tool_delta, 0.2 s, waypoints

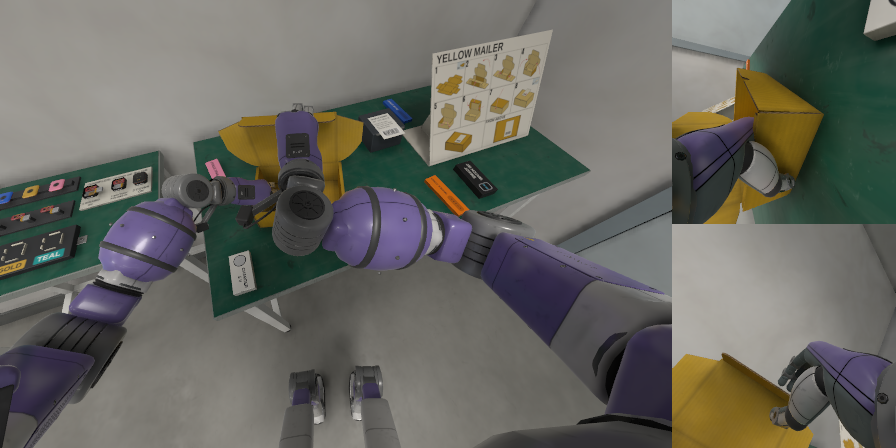R -77 286 363, -7 64 76, -5 -77 64, 32, tips 15 23 124, 21 70 125, 4 70 125, -12 71 122. L -213 513 409, -12 73 67, -99 -12 -4, 8, tips 14 -35 125, 21 -58 126, 4 -59 125, -12 -54 122. Base. Head -4 59. Camera 1316, 0 86 52, 100 0 0

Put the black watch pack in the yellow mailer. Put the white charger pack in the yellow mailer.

R500501501500500500501t500499500i500501500m500501500r500501500 L502500502500499500492t500497499i500503499m500500500r500500500
